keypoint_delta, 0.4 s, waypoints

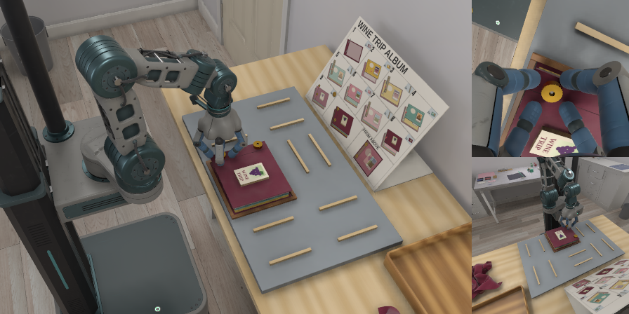R -46 1035 948, 0 100 1, 100 0 -1, 38, tips 0 -29 158, 28 0 157, 0 28 157, -28 0 157. Base. Camera 1111, 0 74 67, 100 0 0

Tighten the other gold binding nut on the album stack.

R501503502510500501490500499t500506499i496500500m500496500r504500500 B500500500
